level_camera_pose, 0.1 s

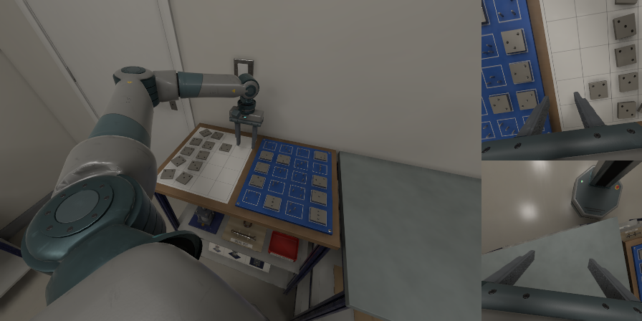R 569 328 15, 0 100 0, -72 0 69, 128. L 22 518 632, 0 100 1, -94 0 33, 58. Base. Head 44 44. Camera 580, 0 70 71, 100 0 0
R642582254500600500428500569128 L506629408500600501406500533058 B500500500 E500500

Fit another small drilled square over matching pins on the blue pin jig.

L490631415500600500405500533058
